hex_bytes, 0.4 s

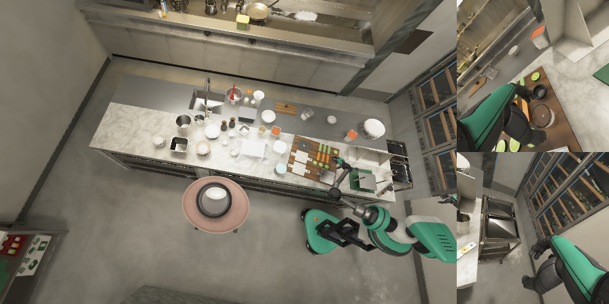R 1903 1570 222, 0 100 -1, 76 1 65, 43, tips 15 18 124, 24 76 125, 6 76 125, -10 41 66, -21 39 60. L 1229 1830 615, -1 100 0, -20 0 -98, 70, tips 15 -5 124, 24 -90 126, 6 -90 126, -10 -41 66, -21 -39 60. Base. Camera 1925, 5 93 37, 100 -5 0

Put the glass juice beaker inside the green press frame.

8008008008008008008D38008008008008008008008008008008008008008008007E880190F7FD80181C467800800800800800800800800800800800800800800800800800800
